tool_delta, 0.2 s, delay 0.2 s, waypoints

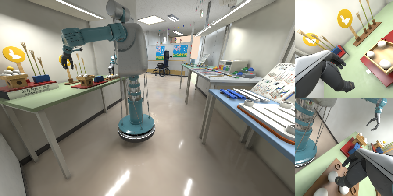R -491 223 1488, -1 100 -1, -27 -1 -96, 24, tips 15 20 124, 15 74 125, 7 43 74. L -684 83 966, 0 100 1, 93 0 -36, 56, tips 15 -11 124, 21 -82 125, 4 -82 125. Base. Camera 1036, -1 37 93, 100 1 0

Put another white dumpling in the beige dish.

R501492513501500500501t500500500i500500500m500500499 L500499499500500500501t500501500i500500500m500500500 B500500500
